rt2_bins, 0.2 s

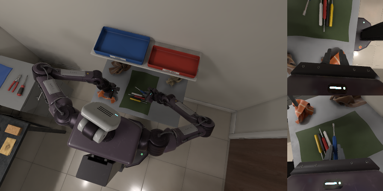R 426 -74 827, 23 63 -74, 94 -34 1, 14. L 340 147 863, 0 -26 -97, -100 2 0, 26. Base. Camera 66 -163 2041, 27 8 -96, 27 -96 0

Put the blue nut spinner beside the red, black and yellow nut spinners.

0 116 140 128 128 128 155 233 128 128 128 128 128 128 195 128 128 128
